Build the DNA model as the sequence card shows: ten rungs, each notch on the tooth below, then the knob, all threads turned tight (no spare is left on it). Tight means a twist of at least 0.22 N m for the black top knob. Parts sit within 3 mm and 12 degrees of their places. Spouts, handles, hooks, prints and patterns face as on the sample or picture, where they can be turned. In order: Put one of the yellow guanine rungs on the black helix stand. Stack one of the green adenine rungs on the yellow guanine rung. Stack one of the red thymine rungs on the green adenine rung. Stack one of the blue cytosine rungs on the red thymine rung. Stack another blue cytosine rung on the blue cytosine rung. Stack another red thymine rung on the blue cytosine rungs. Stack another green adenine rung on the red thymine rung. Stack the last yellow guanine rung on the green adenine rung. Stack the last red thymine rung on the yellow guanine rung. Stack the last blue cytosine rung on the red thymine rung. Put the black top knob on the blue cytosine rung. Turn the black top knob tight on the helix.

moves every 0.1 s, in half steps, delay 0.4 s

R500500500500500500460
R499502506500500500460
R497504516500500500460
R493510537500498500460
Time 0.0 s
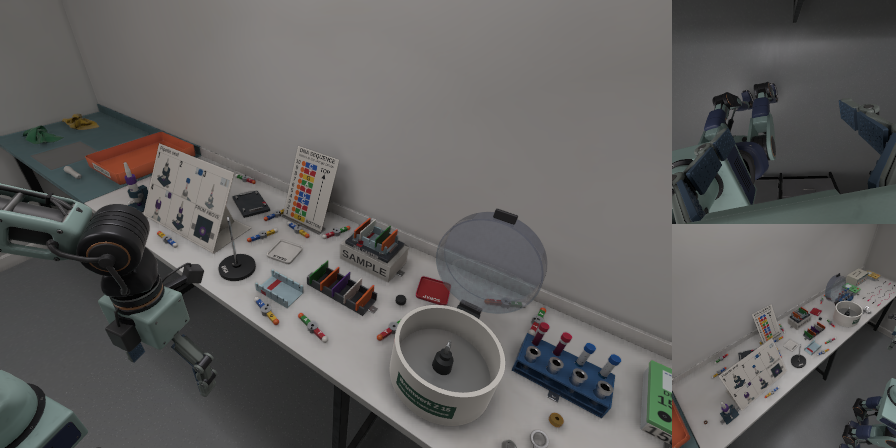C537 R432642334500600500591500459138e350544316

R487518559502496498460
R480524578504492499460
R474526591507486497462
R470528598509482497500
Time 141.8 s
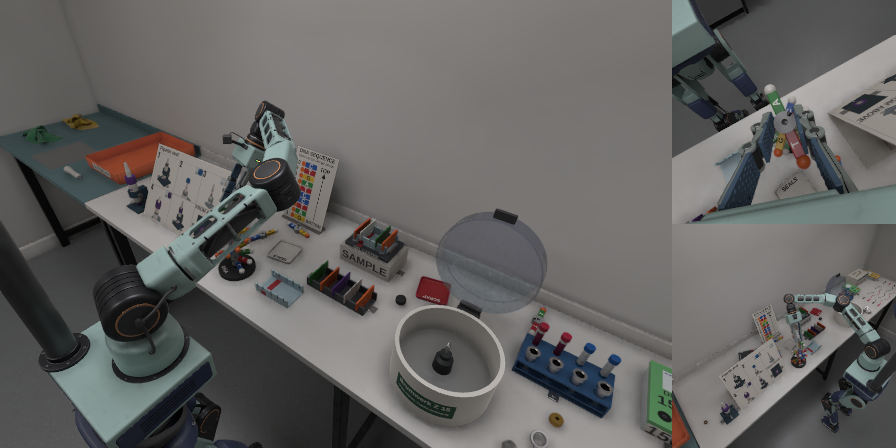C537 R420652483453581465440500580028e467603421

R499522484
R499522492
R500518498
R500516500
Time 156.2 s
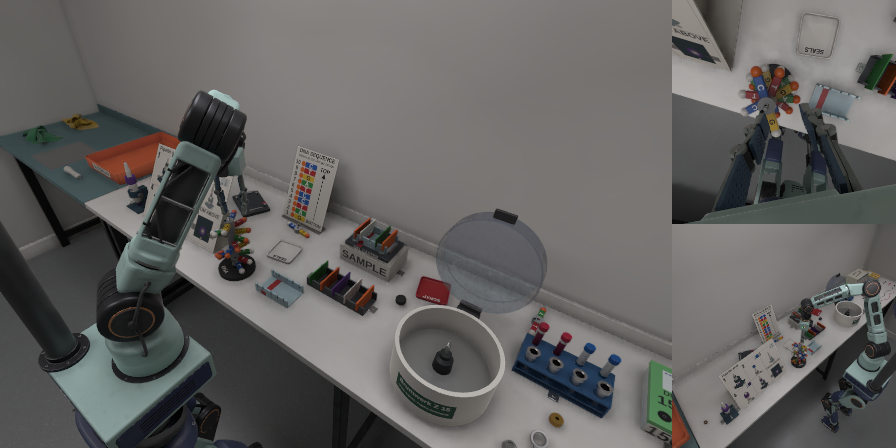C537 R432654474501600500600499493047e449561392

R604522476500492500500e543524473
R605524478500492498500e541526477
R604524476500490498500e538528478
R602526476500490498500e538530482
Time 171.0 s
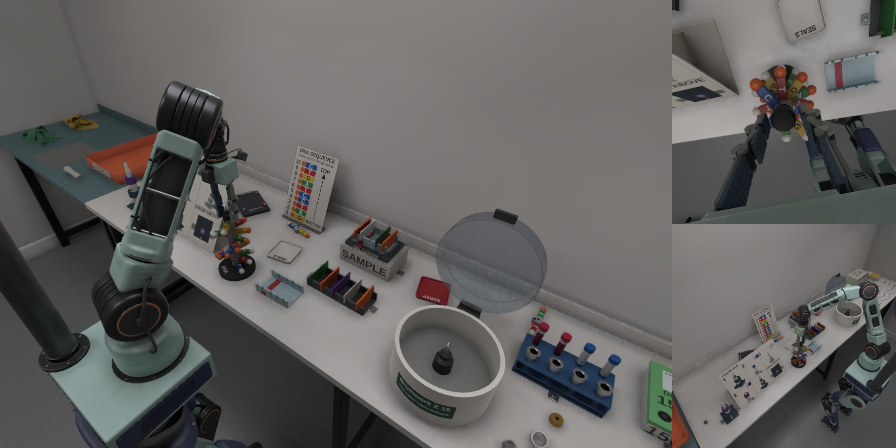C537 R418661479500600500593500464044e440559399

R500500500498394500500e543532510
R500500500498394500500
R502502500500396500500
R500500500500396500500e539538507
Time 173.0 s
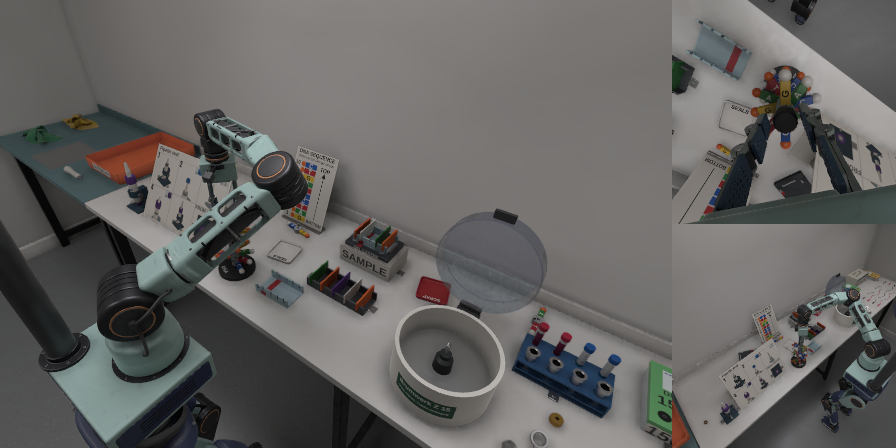C537 R418661479500600500404500473044e472595408

R500500500
hold
hold
hold
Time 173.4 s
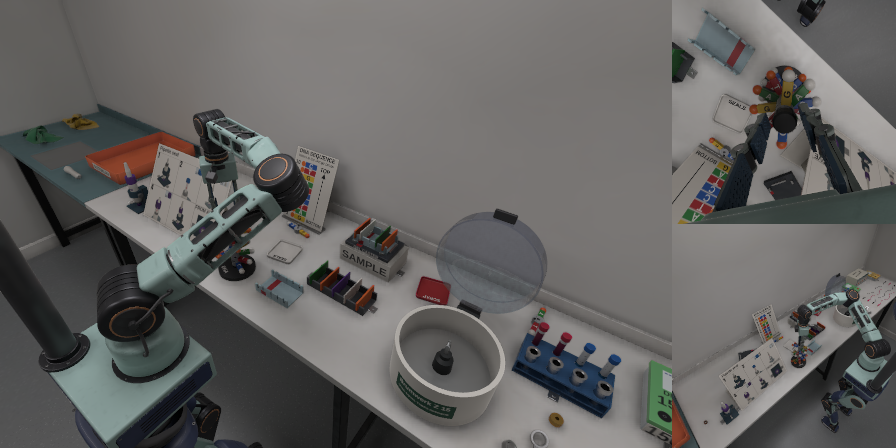C537 R418661479500600500404500472040e472595408

R500500500500504500500
R500500500500526500500
R500500500500554500500
R502500500500580500500e489474492
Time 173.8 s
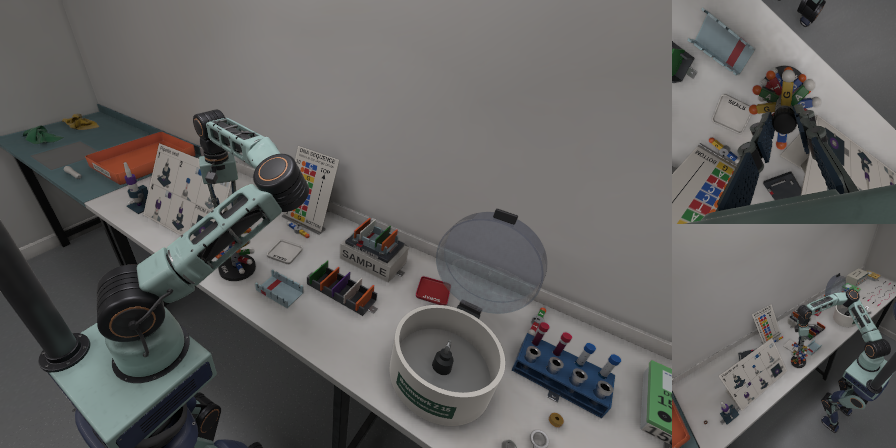C537 R418661479500600500404500472030e472595408

R502500500500596500500
R502502500500606500500e484464489
R502502500500606500500
R504502499500608500500
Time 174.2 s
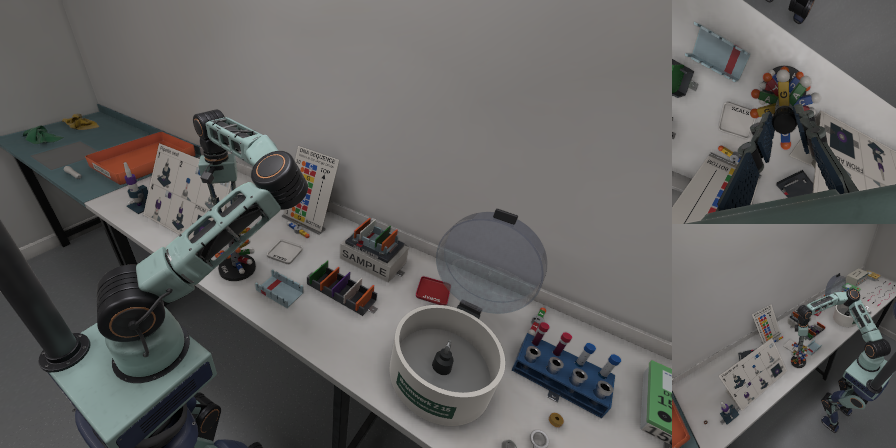C537 R418661479500600500400500499030e470591407

R504502499500608500500e476460486
R504504499500608498500
R504504499500606498500e472462489
R504504499500606498500
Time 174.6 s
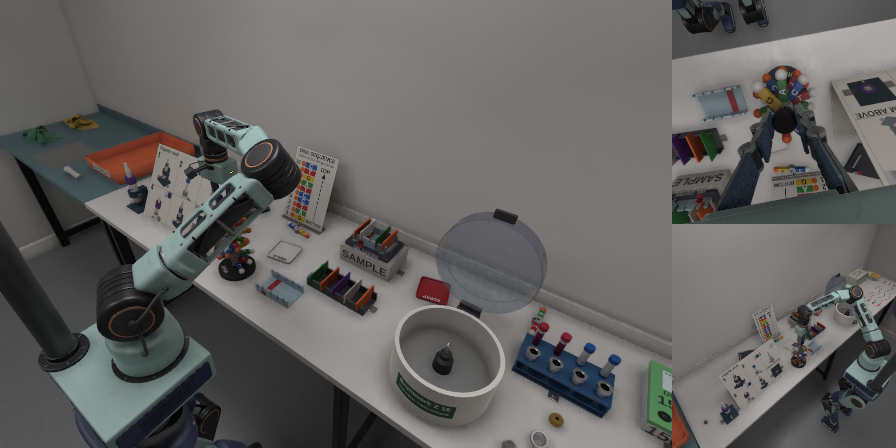C537 R418661479500600500428500569030e466583405

R505504497500606500500
R505504497498606498500e463462491
R505504497498606498500
R505504497498608498500
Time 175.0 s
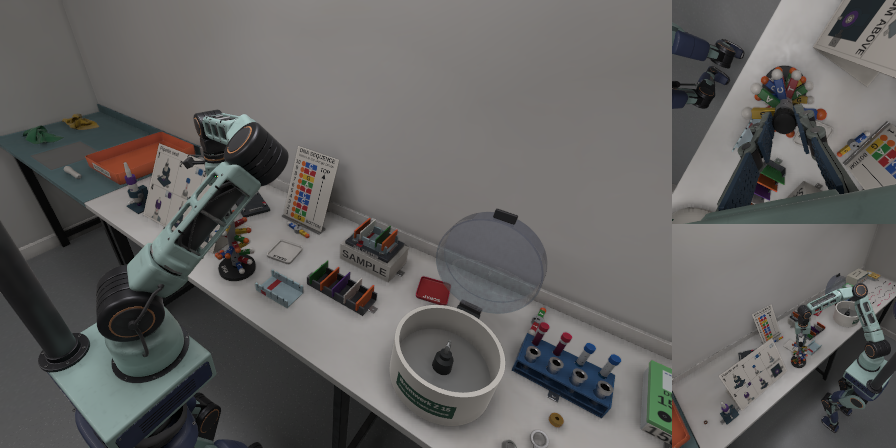C537 R418661479500600500499500600030e460574402

R503504494498606498500e456470494
R503506494498606498500
R501506494498606498500
R499506494498606498500e457474500
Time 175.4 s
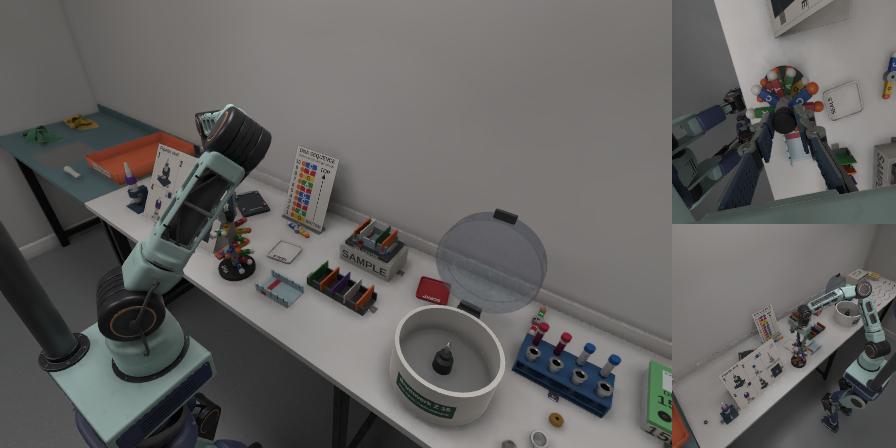C537 R418661479499600501571500570030e452566400

R499506494496606497500
R501506494498604500500
R499506494498606500500
R497506493498606500500e467488502
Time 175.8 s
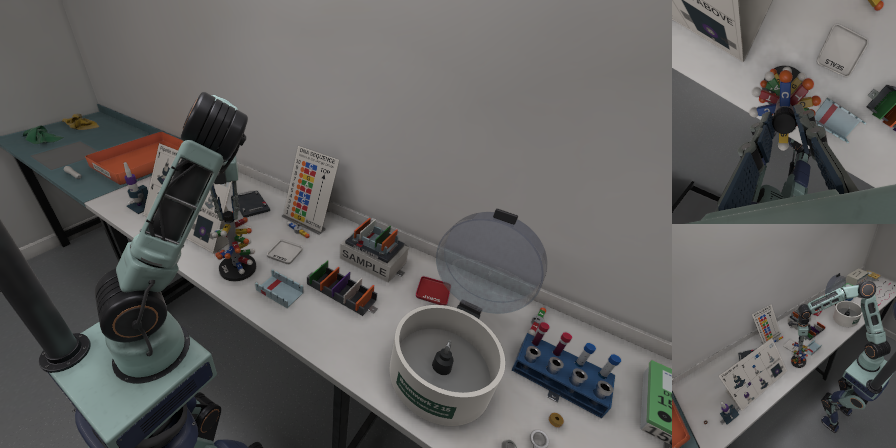C537 R418661479500600501600500498030e442560399

R497506493498604500500
R499506494498604500500
R497506493498606500500
R497506493498606500500e477494502
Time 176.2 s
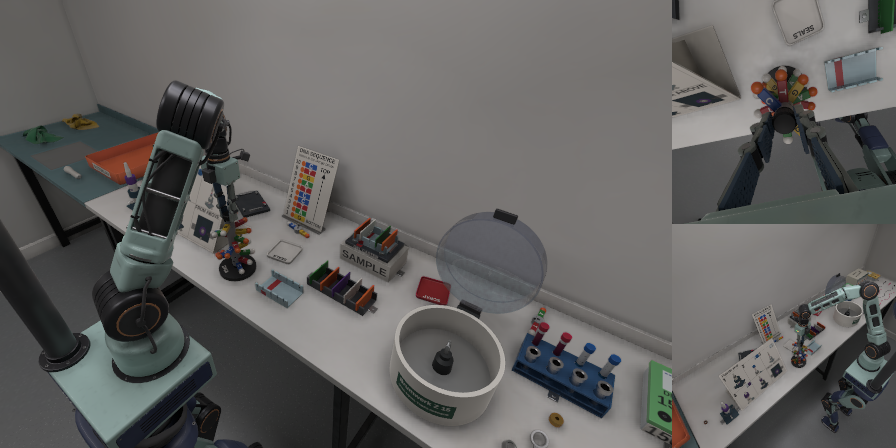C537 R419661479500600501568501427030e434557399

R497506495498606500500
R497506495498606500500
R496506497498602500500
R496506497498590500500
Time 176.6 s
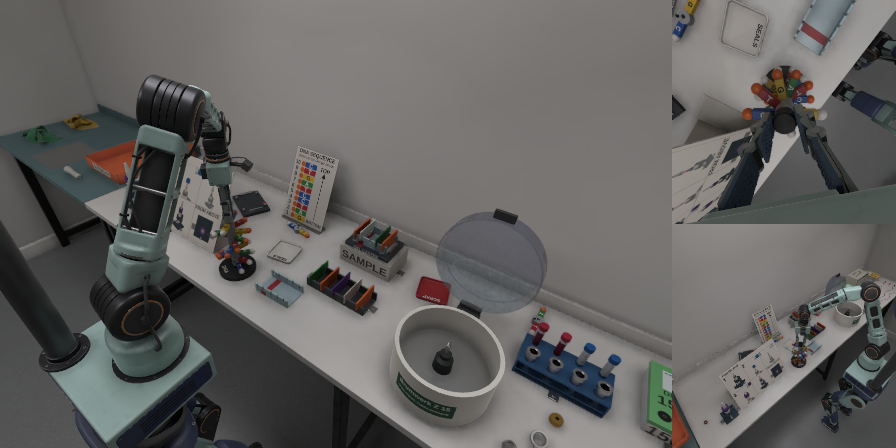C537 R419661479500600501487501401030e428554399

R496504497498568500513
R496504497498538500500
hold
hold
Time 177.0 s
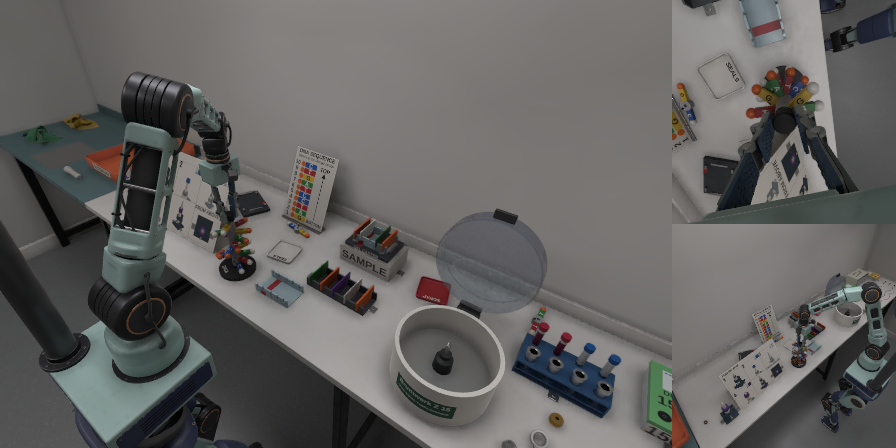C537 R419661479500600501423501436030e423553399

hold
hold
R500500500500474500500
R500500500500444500500e516504501
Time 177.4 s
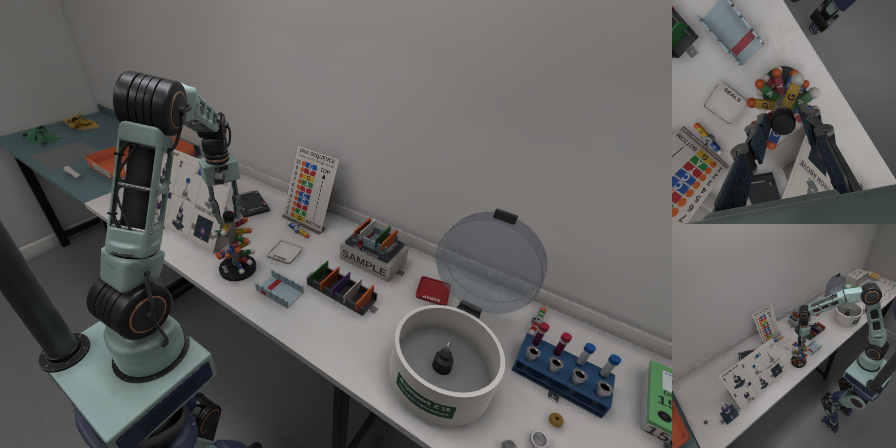C537 R418661479500600500413500450043e422553399

R500500500500418500500
R500500500500404500500
R500502500500396500500
R500502500500394500500e530508501
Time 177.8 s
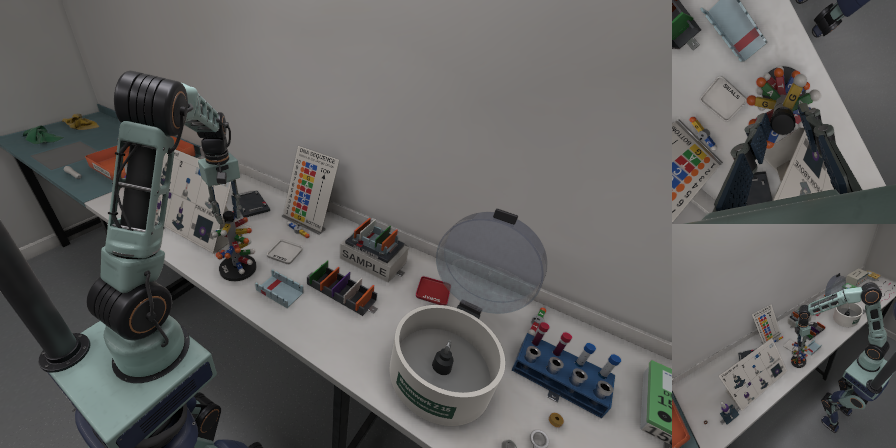C537 R418661479500600500430500428043e423553399

R502500500498394500500
R502498500498394500500
R500500500500396502500
R500500500500394502500e535514498
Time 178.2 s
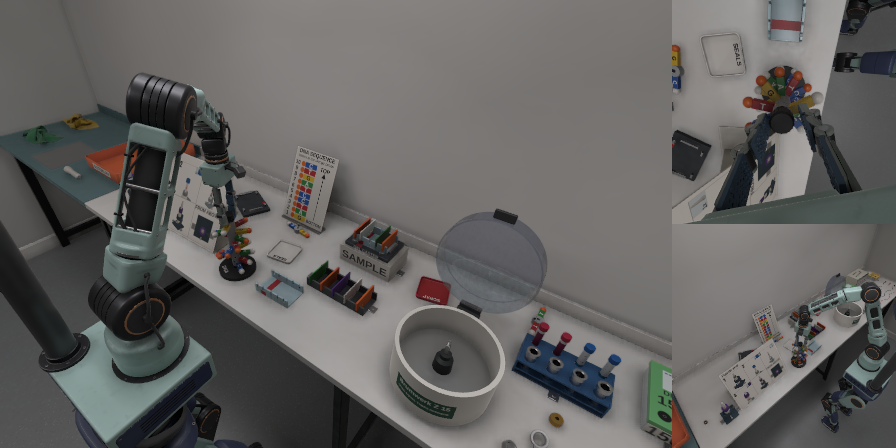C537 R418661479501600501490501400043e428554399

R500500500500394500500
R500500500500392500500
R498500500500394500500e540520503
R500500500498396500500
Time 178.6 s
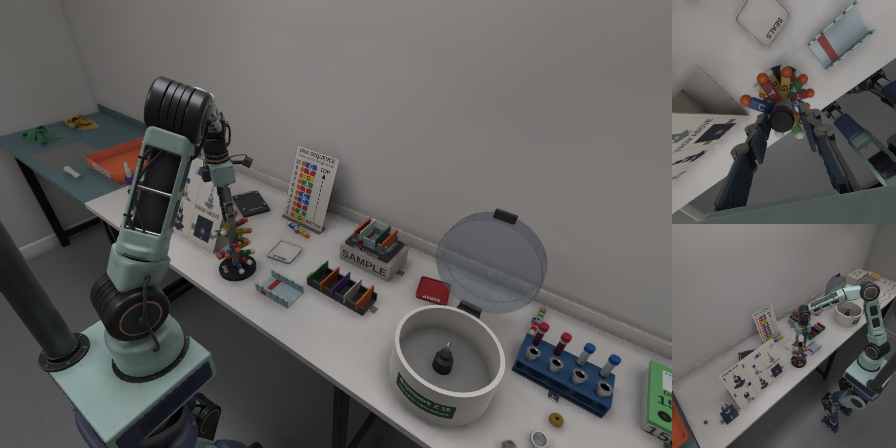C537 R419661479500600500564500423043e435557399

R502500500498394500500
R500500500500394500500e542526505
R500500500500394502500
R502500500500394500500
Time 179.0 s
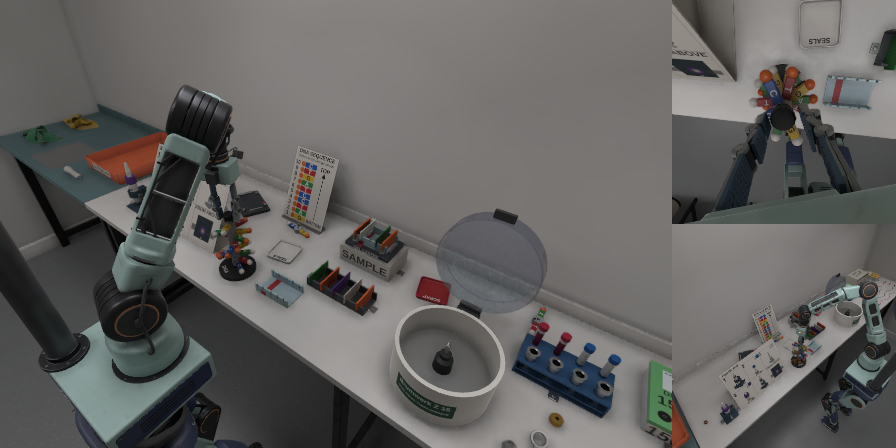C537 R419661479501600500600499492043e443561399

R500500502500394500500e541534507
R498500500500396500500
R500500500498394500500
R500500500498392500500e537540511
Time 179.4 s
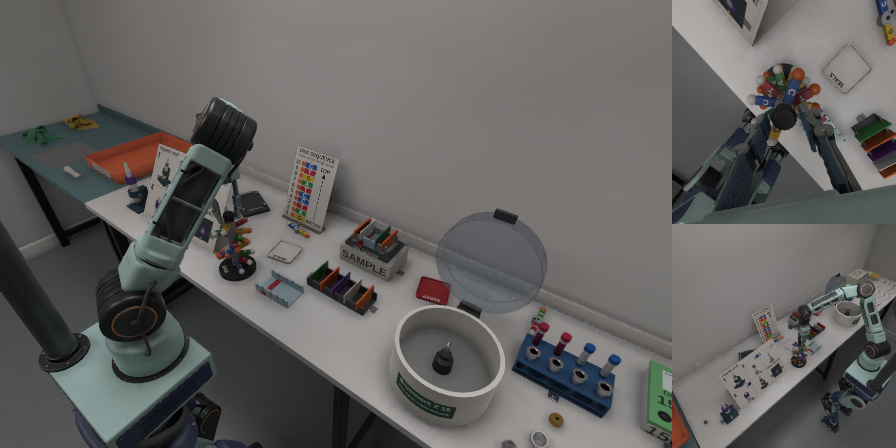C537 R419661479501600501569499573043e451566400

R500500502500396500500
R502500500500396500500e535542510
R500500500500396500500
R500502500500392500500
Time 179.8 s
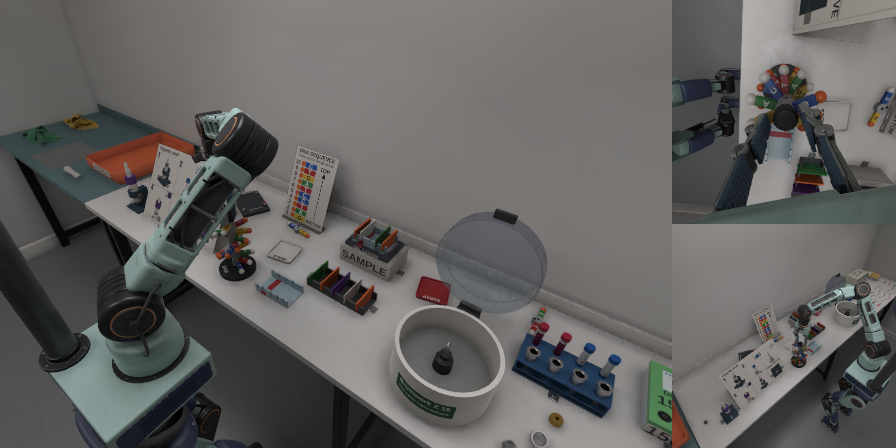C537 R419661479500600500506500600043e460575402

R500500500500394500500e524540512
R498500500500394500500
R500500500500396500500e520542514
R500500500500400498500
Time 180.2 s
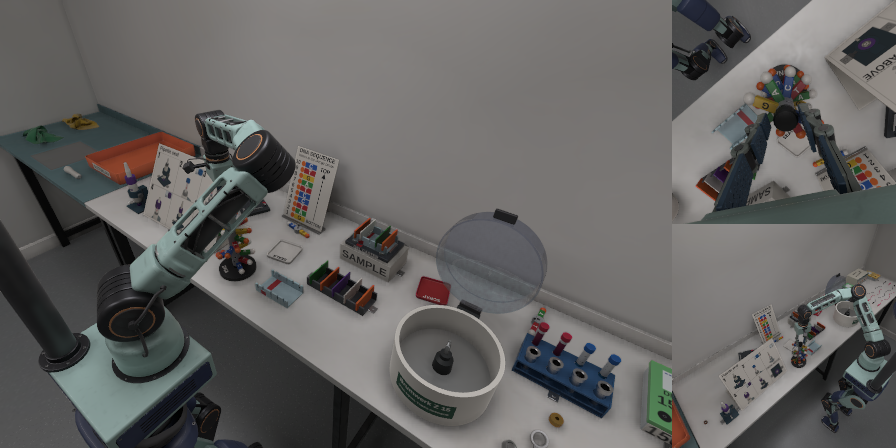C537 R419661479500600500426500567043e466583404

R500500500500430498500
R500500500500460500500
R500500500498476500500
R500500500500480500500
